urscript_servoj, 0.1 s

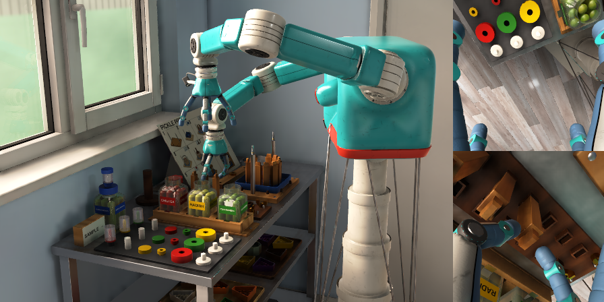R joints 62 44 -76 85 74 -74 -104, 482 -219 113, 0 0 -100, -93 37 0, 24, tips 0 -19 123, 93 0 111, 0 18 123, -96 0 108. L joints 106 41 -92 88 -69 79 -26, 479 104 369, 0 0 -100, 0 -100 0, 126, tips 0 73 123, 73 0 123, 0 -73 123, -73 0 123. Torso joints 493. Base. Camera 346 1711 732, 5 -96 -27, -100 -5 -1
servoj([1.0777, 0.7600, -1.3250, 1.4883, 1.2940, -1.2939, -1.8102]) # right
rq_move(207) # right
set_thumb([0.000, -0.019, 0.123]) # right
set_index([0.093, 0.000, 0.111]) # right
set_middle([0.000, 0.018, 0.123]) # right
set_ring([-0.096, 0.000, 0.108]) # right
servoj([1.8517, 0.7228, -1.6142, 1.5384, -1.1960, 1.3757, -0.4557]) # left
rq_move(0) # left
set_thumb([0.000, 0.073, 0.123]) # left
set_index([0.073, 0.000, 0.123]) # left
set_middle([0.000, -0.073, 0.123]) # left
set_ring([-0.073, 0.000, 0.123]) # left
set_torso([0.493])
set_base([0.000, 0.000, 0.0000])

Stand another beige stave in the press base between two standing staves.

servoj([1.0627, 0.7449, -1.3323, 1.4646, 1.2798, -1.2749, -1.8172]) # right
rq_move(217) # right
set_thumb([0.000, -0.015, 0.123]) # right
set_index([0.096, 0.000, 0.109]) # right
set_middle([0.000, 0.015, 0.123]) # right
set_ring([-0.096, 0.000, 0.109]) # right
set_base([0.000, 0.000, -0.0006])
